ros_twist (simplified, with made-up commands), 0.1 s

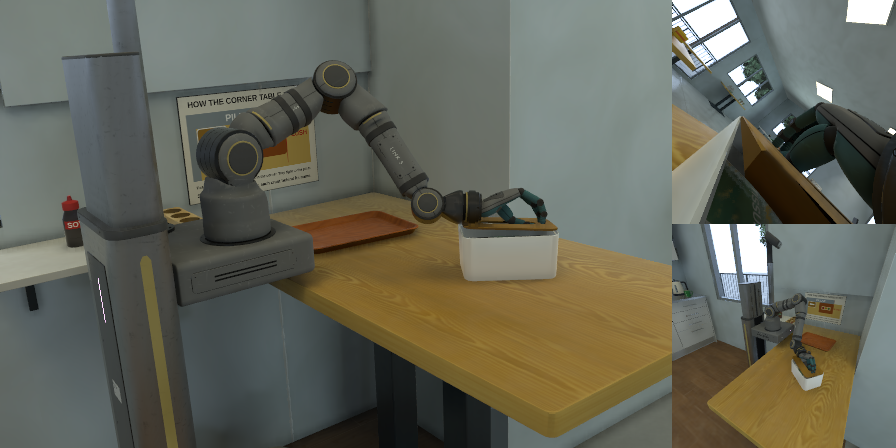R 545 -334 48, 54 -55 -64, 54 -36 76, 4, tips 13 29 104, 17 45 104, 3 47 104. Base. Camera -459 -1183 414, 52 81 -26, 83 -55 -6

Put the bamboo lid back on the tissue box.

twist: {linear: {x: 0.001, y: 0.005, z: -0.017}, angular: {x: 0.09, y: -0.11, z: -0.01}}
gripper: {position: 0.000}
thumb: {thumb_x: 0.000, thumb_y: 0.000, thumb_z: 0.000}
index: {index_x: 0.000, index_y: 0.000, index_z: 0.000}
middle: {middle_x: 0.000, middle_y: 0.000, middle_z: 0.000}
cmd_vel: {linear: {x: 0.000, y: 0.000}, angular: {z: 0.00}}
